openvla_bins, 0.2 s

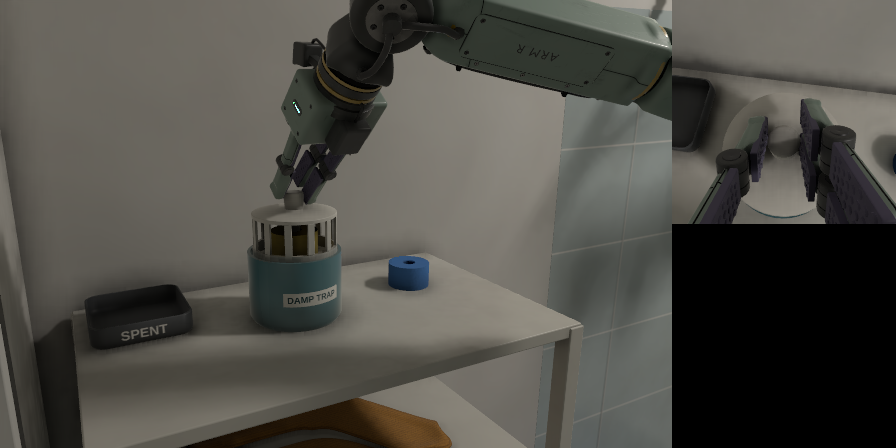R -48 -49 648, -38 57 73, 83 -14 54, 22. Camera 278, -1 -97 -25

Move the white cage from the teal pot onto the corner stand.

128 123 127 128 128 128 37
